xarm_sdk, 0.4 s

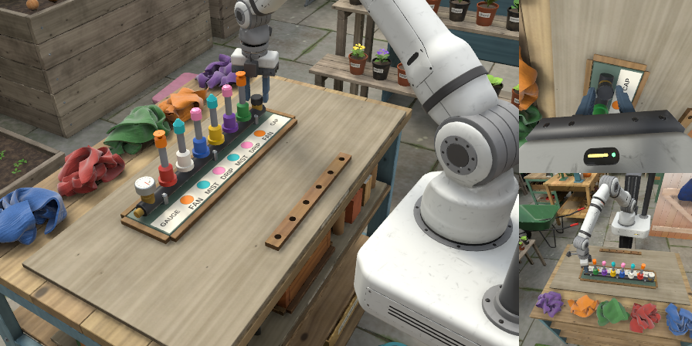R 667 -176 88, 0 0 -100, -92 -39 0, 38. Base. Camera -104 746 752, 51 -61 -61, -78 -62 -4
arm.set_servo_cartesian([667.0, -176.4, 88.3, -179.8, -0.2, -66.9])
arm.set_gripper_position(291)
base.move(0.0, 0.0, 0.0)

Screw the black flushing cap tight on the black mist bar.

arm.set_servo_cartesian([666.8, -176.9, 88.7, -180.3, -0.1, -41.8])
arm.set_gripper_position(136)
